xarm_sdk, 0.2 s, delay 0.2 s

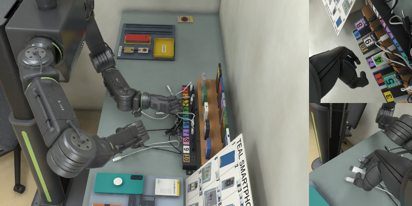R 279 -188 57, -23 -11 -97, -30 95 -4, 4, tips 15 27 90, 15 50 92, 5 37 55, -9 35 49, -18 34 44. L 487 -15 139, 79 60 -14, -62 77 -17, 13, tips 14 -22 90, 14 -57 91, 5 -36 62, -8 -34 56, -18 -33 50. Base. Camera 492 -991 1109, -7 70 -71, 99 11 0
right.set_servo_cartesian([278.9, -188.3, 57.3, -177.7, -14.6, -163.1])
right.set_gripper_position(45)
right.move_thumb(14.7, 26.7, 90.3)
right.move_index(15.1, 49.7, 91.9)
right.move_middle(5.2, 37.3, 55.0)
right.move_ring(-8.6, 35.1, 49.0)
right.move_little(-18.2, 34.2, 44.5)
left.set_servo_cartesian([487.2, -14.6, 139.3, -128.5, 77.2, -90.4])
left.set_gripper_position(133)
left.move_thumb(14.2, -21.6, 90.2)
left.move_index(14.3, -57.3, 91.5)
left.move_middle(5.5, -36.4, 62.5)
left.move_ring(-8.5, -33.8, 55.6)
left.move_little(-18.0, -33.2, 50.2)
base.move(0.0, 0.0, 0.0)

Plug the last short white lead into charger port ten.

right.set_servo_cartesian([329.5, -182.4, 83.0, -177.7, 2.2, -175.9])
right.set_gripper_position(0)
right.move_thumb(15.0, 29.9, 89.0)
right.move_index(15.2, 46.5, 90.4)
right.move_middle(5.2, 37.3, 55.2)
right.move_ring(-8.7, 35.1, 49.0)
right.move_little(-17.9, 34.2, 44.6)
left.set_servo_cartesian([487.3, -14.5, 139.3, -128.6, 77.2, -90.4])
left.move_thumb(13.7, -21.1, 90.5)
left.move_index(14.5, -57.6, 91.5)
left.move_middle(5.5, -37.0, 62.4)
left.move_ring(-8.5, -33.9, 55.9)
left.move_little(-17.2, -33.3, 50.2)
base.move(-0.1, -0.2, 0.0)
